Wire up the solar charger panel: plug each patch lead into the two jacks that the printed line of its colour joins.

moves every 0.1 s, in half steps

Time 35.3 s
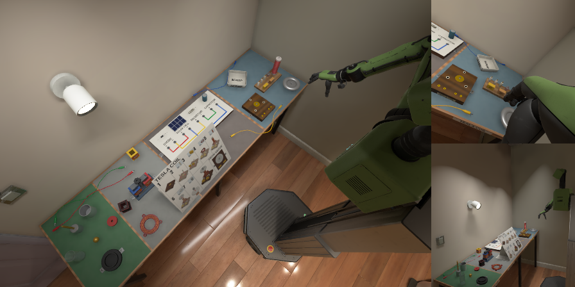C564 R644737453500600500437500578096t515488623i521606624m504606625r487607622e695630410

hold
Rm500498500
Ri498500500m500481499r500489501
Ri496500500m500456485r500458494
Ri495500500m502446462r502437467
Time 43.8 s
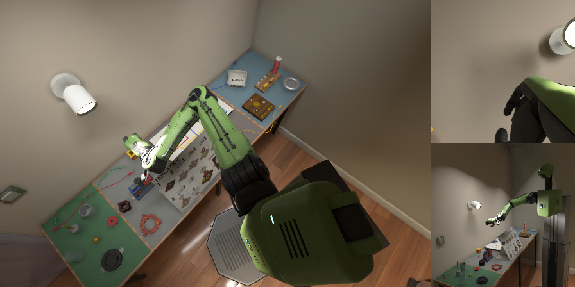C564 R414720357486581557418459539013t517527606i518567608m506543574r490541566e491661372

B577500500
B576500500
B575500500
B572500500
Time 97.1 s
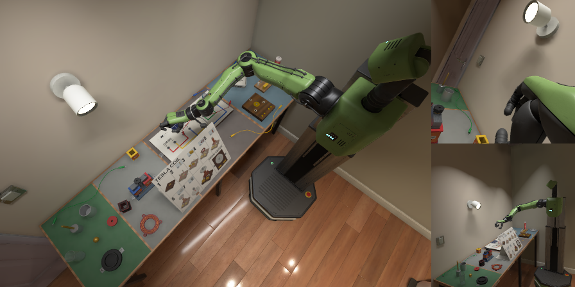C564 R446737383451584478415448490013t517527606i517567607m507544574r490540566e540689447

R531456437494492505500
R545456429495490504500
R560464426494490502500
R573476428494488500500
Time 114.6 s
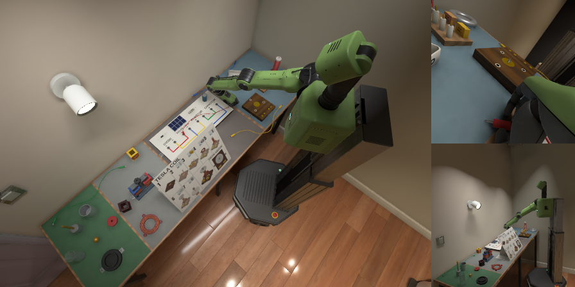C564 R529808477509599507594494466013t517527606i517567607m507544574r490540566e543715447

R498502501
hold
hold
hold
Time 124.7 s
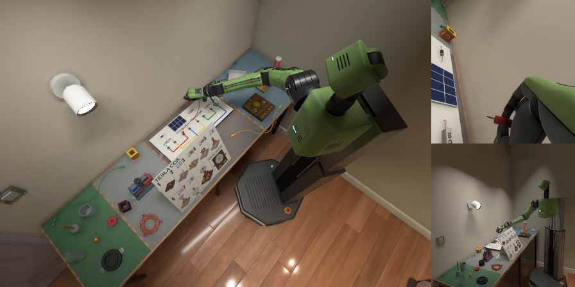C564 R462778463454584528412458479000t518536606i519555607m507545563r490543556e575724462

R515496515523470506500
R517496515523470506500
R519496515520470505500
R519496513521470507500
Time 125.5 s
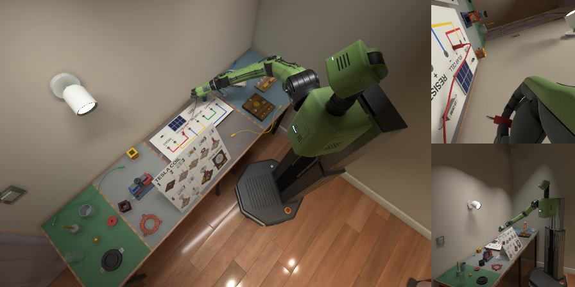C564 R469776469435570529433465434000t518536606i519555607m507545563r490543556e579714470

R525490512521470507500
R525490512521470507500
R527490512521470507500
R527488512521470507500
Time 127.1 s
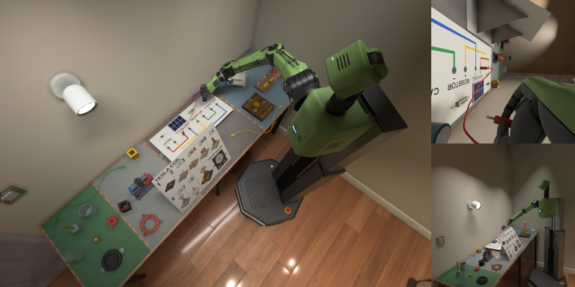C564 R480771473418556513474485405000t518536606i519555607m507545563r490543556e580703477

B500500504
B502500513
B504500528
R496500496 B506500543
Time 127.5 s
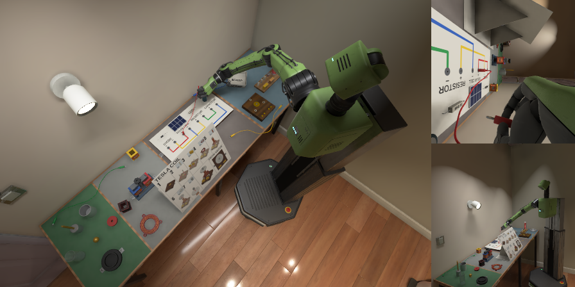C564 R474771466417556509479484403000t518536606i519555607m507545563r490543556e575703475

R494500494 B508500556
B509501565
B510501572
R500498498 B511501576
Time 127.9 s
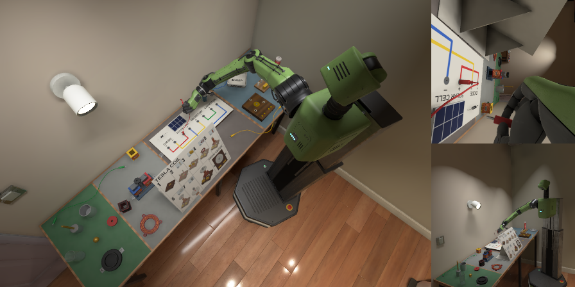C564 R452771435417556493498485401000t518536606i519555607m507545563r490543556e552703465

B511501576
B510501574
B509501569
B509501562
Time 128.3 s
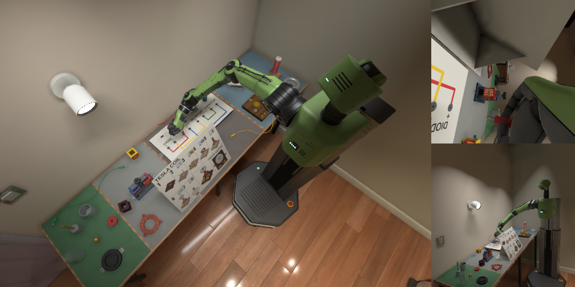C564 R436771398421556476519485403000t518536606i519555607m507545563r490543556e527702448

R502500501 B508500551
B506500538
B503500524
R503500504
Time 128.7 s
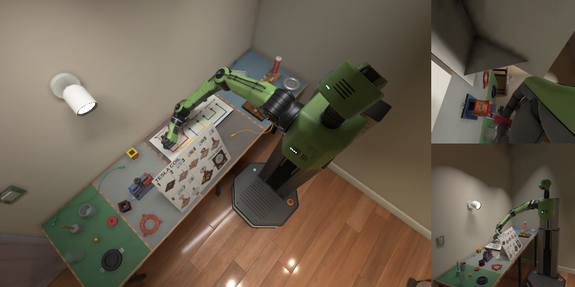C564 R432771379423556468528485405000t518536606i519555607m507545563r490543556e515703436

R502500505
hold
hold
hold
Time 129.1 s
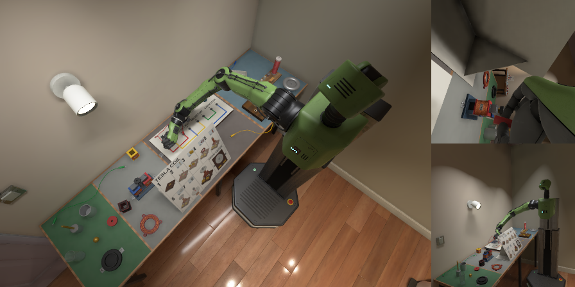C564 R432771381423556468528485405000t518536606i519555607m507545563r490543556e515703436

hold
hold
hold
hold
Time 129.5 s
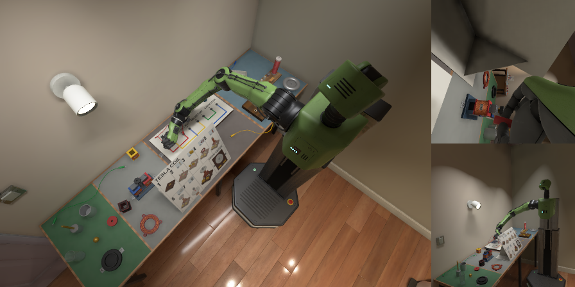C564 R432771381423556468528485405000t518536606i519555607m507545563r490543556e515703436

hold
hold
R508524506503508499500
R514552512504518497500
R516572517506526497500
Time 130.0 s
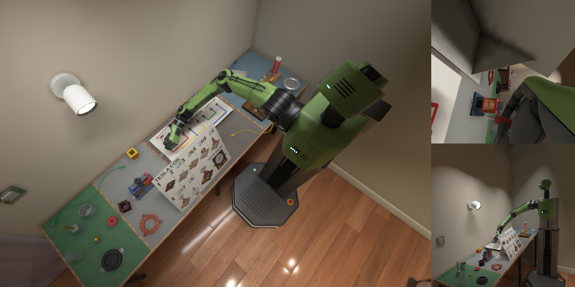C564 R433776382422557474522486404000t518536606i519555607m507545563r490543556e518706436

R510574519510530498500
R498564521513528505500
R484550523516524508500
R477536522515518510500
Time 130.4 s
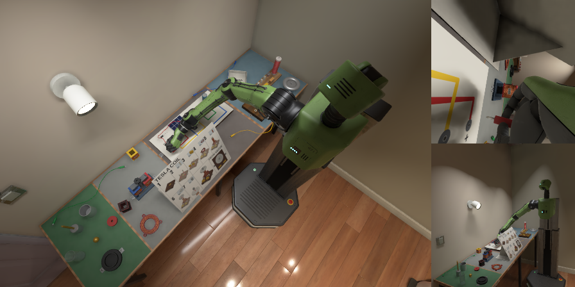C564 R432790388417555496502496400000t518536606i519555607m507545563r490543556e524717433

R481526519512512508500
R489514512506506505500
hold
hold
hold
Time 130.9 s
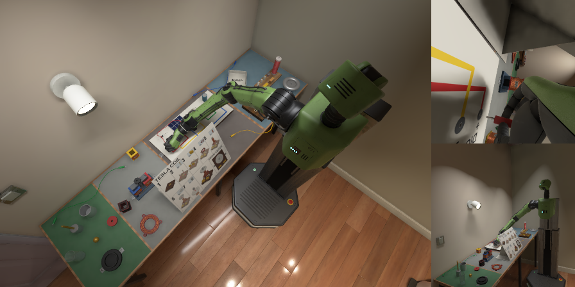C564 R430793390415553502498500400000t518536606i519555607m507545563r490543556e524720430

R498504499500504500500t501519487r500501500
R497508496500506500500
R497512496500506500500
R497510496500506500500
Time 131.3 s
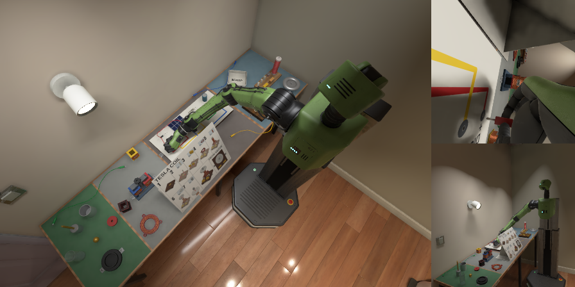C564 R429795390415553505494500400000t516536605i519555607m507545563r490543556e525722429

R499506497
hold
hold
Rt504519488
hold
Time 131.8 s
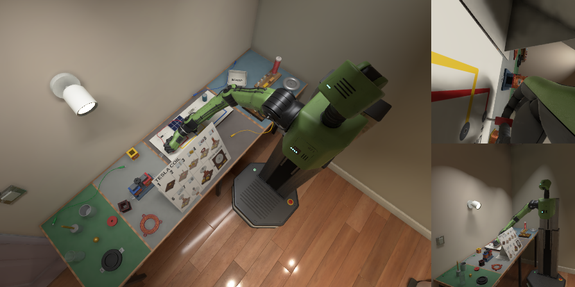C564 R429795390415553505493500400000t516536605i519555607m507545563r490543556e525723428

hold
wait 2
R501502498
R502504496
R501504498500502500500
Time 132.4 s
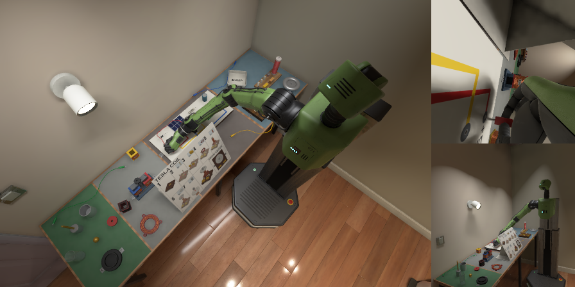C564 R429795389415553505493500400000t516536605i519555607m507545563r490543556e525723428

R500504500
R500506500500502500500
R501506498
hold
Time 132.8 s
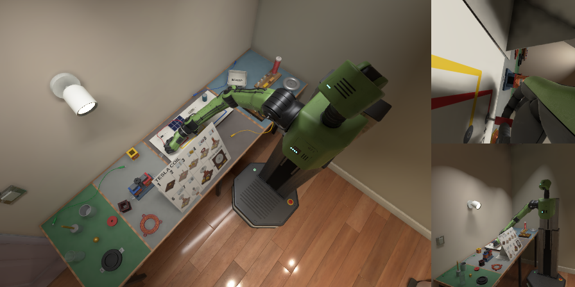C564 R429796389415553506492500400000t516536605i519555607m507545563r490543556e525724427

R500502500
hold
hold
R503502504
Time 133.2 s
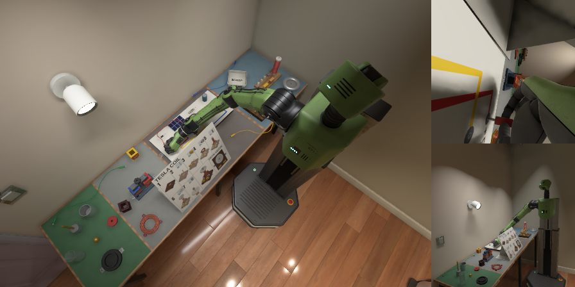C564 R429797389415553507492500400000t516536605i519555607m507545563r490543556e525724427

R504502505
R505502507502498501500
R505502507
R505504507500498500500
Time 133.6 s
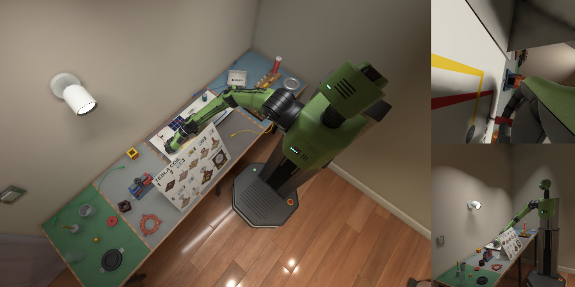C564 R430797390415553506493500400000t516536605i519555607m507545563r490543556e526724427

hold
hold
Rt504519489
hold
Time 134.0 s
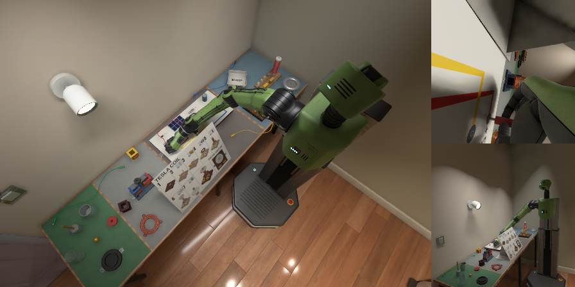C564 R430797390415553505494499400000t517536605i519555607m507545563r490543556e526724427

R502508505501502498500
R503512506
R503514506503502499500
R503516508503502499500
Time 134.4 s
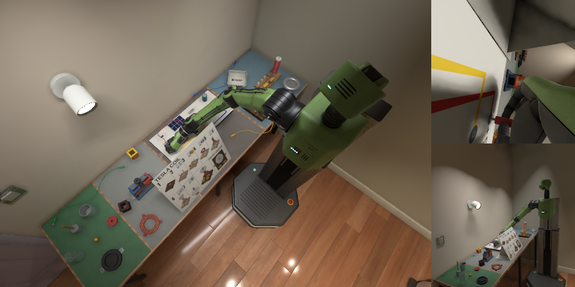C564 R431797390415553506493500400000t517536605i519555607m507545563r490543556e526725427

R503518508500504500500
R504518509
hold
R503516511
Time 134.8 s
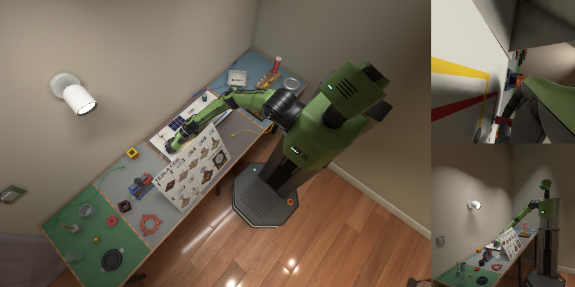C564 R430798390415552507492499400000t517536605i519556607m507545563r490543556e526726426

hold
hold
R503518511
R505520512
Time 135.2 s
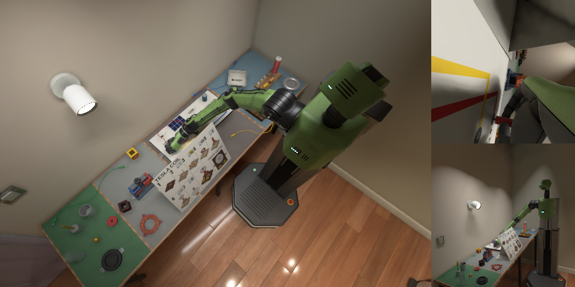C564 R430798390415552507491499400000t516536605i519556607m507545563r490543556e526726425

R505522512503504499500
R504522513
R504522513
hold
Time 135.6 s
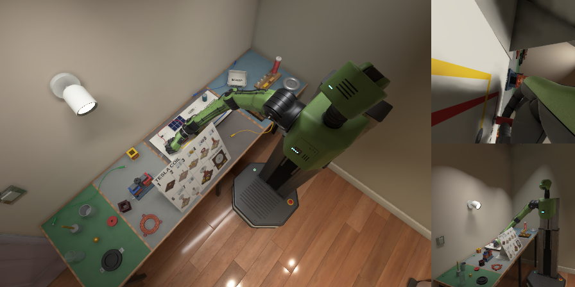C564 R430799390415552507491499400000t516536605i519556607m507545563r490543556e526726425

hold
hold
R504522513
R505522516
hold
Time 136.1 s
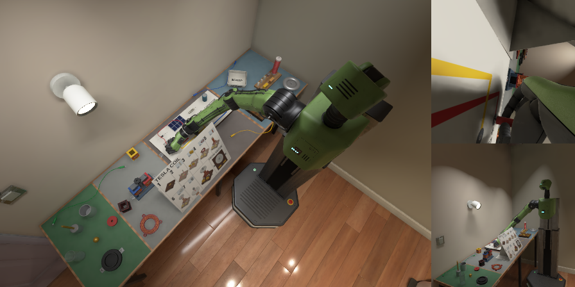C564 R431799391415552508491499400000t516537605i519556608m507545563r490543556e526727425

R502518513
hold
hold
R503508508501500498500
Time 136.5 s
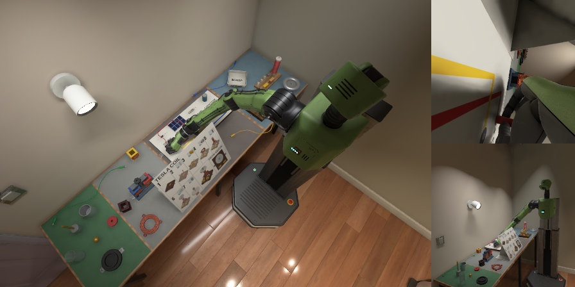C564 R430800391415552508490499400000t516537605i519557607m507545563r490543556e526727425

R502502505
R502500505503498499500
R502498505
hold
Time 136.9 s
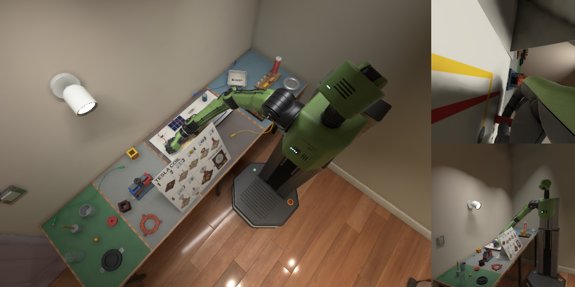C564 R430799391415553507491500400000t518537605i519556608m507545563r490543556e526726426

hold
hold
R503500504t501510495i502489495
R502500501t499500500i500499500
Rt500499500i500501500
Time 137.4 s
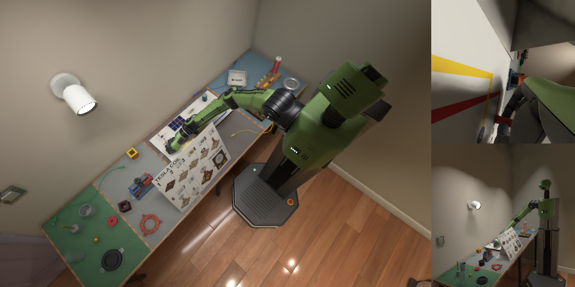C564 R431799391415553508491500400001t518535606i518558608m507545563r490543556e526726426

Rt500497500i500502499
R505498503501498498500t501497500i500503499
R510494503502496496500t500492500i499508499m500499503r500499502
R517488502501494494500t500494500i499509499m500499507r500498506
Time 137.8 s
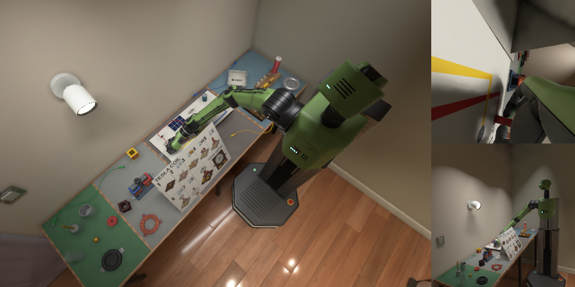C564 R432799391416554507493501400010t518529606i518564607m507544565r490543557e527725427

R521484502501494494500t499496500i499506500m500498507r500497507
R522476505503492490500i500501501m499500506r500498506
R520468506504492488500m499500505r500499504
R519464503505490487500i500499500
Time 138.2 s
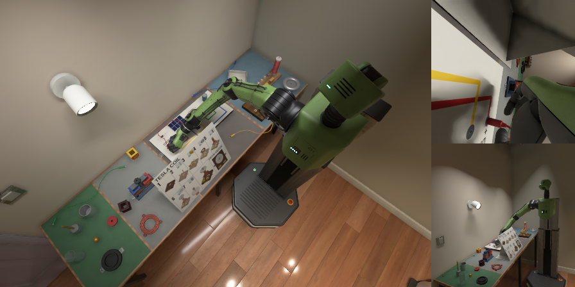C564 R436793392420560503498503400013t517527606i517567608m506543573r490540565e526717434

R518464500506490485500m500500502
R517466498506492485500
R517472493506492485500
R516478490504494488500
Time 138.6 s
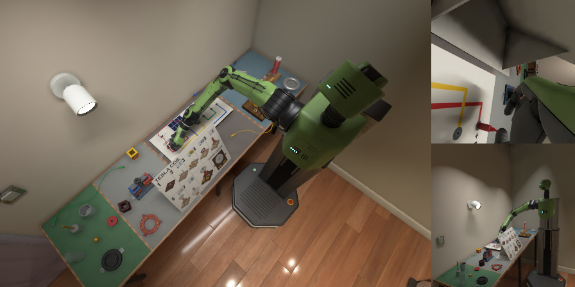C564 R440787391427568501505507400013t517527606i517567608m506543574r490540565e520704439

R516484490503494490500
hold
hold
R500498500500500500500
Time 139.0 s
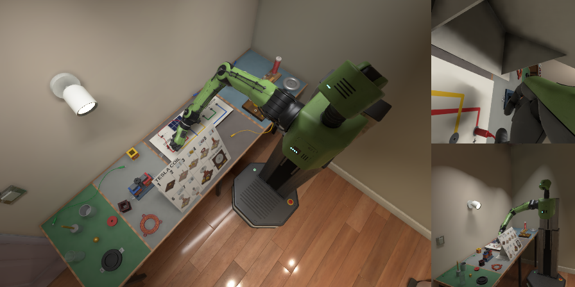C564 R442786390429570500507508401013t517527606i517567608m506543574r490540565e518699440

hold
hold
R489490490503500506500
R476478481507498513500
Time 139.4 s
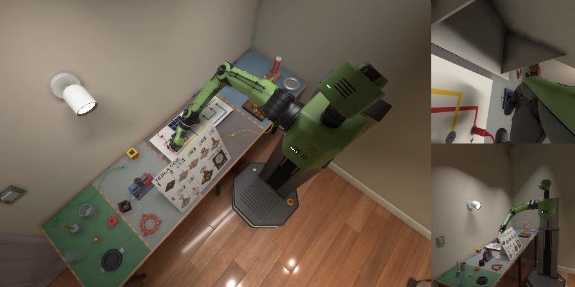C564 R440785389427569501507510401013t517527606i517567608m506543574r490540565e517698440

R460464473511498517500
R452456471514498521500
R447448472518500525500
R446446479522502527500
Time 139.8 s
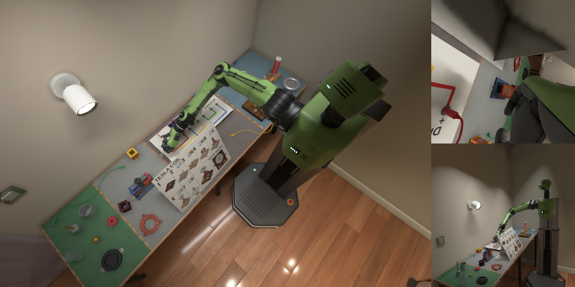C564 R430775384417556508506522403013t517527606i517567608m506543574r490540565e514697438

R447446484524506528500
R452452493525510526500
R457454500524512524500
R463456506525514522500
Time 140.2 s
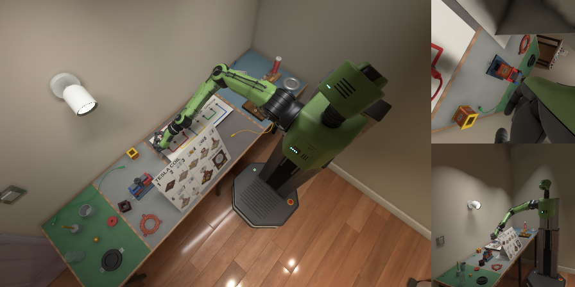C564 R420764383410538522494539408013t517527606i517567608m506543574r490540565e511697436

R468456510526516520500
R474456511527518518500
R479454514528518515500
R485456515529520513500
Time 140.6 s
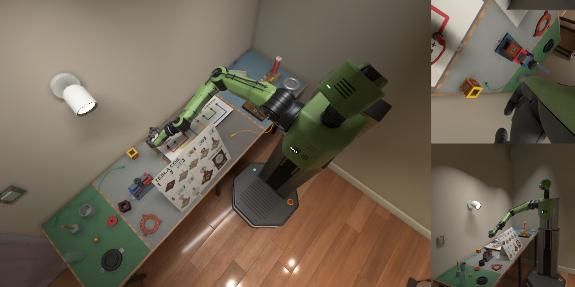C564 R415754387410521539477554419013t517527606i517567608m506543574r490540565e510699434

R492458516528520510500
R500460513528522508500
R506460514529522504500
R514460516530522500500
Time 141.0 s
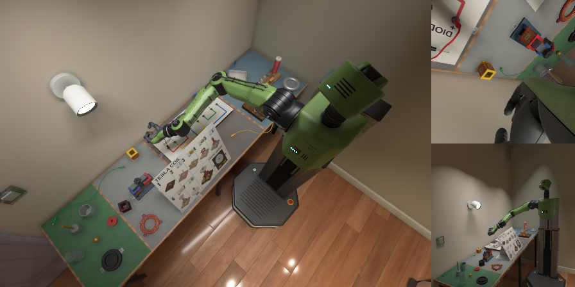C564 R415746391417508555464568436013t517527606i517567608m506543574r490540565e509704431

R521462516529524497500
R527464517528524494500
R531468514526522489500
R534470513524520488500
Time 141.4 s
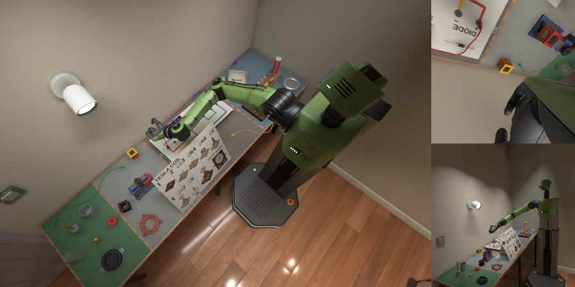C564 R421739394427500568460581457013t517527606i517567608m506543574r490540565e509709427

R535474511521518486500
R531476509517516489500
R519486507511510492500
R507494504
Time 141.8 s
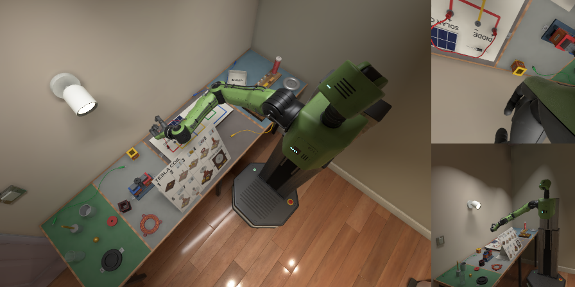C564 R427735396433498574463588469013t517527606i517567608m506543574r490540565e508712423

hold
hold
R500498500
R500490500e500490500
R500474500e500476500
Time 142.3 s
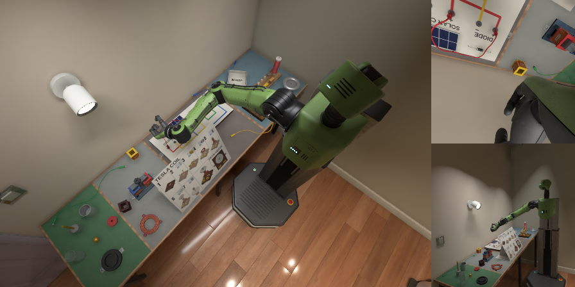C564 R427734396433498575463588469013t517527606i517567608m506543574r490540565e508712423

R500458500e500460500
R501446498e498452499
R503440499e498450499
R502444501e497450501
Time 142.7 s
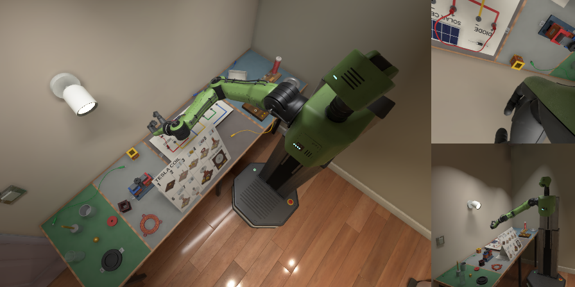C564 R427724396433497575462587469013t517527606i517567608m506543574r490540565e508702423

R499450502e499452502
R499456502e500454500
R502466501e504458502
R502482501e504474502
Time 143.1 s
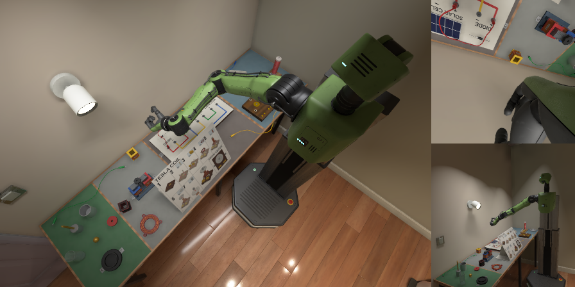C564 R427715396433498575462587469013t517527606i517567608m506543574r490540565e508693423

hold
hold
hold
B500500497
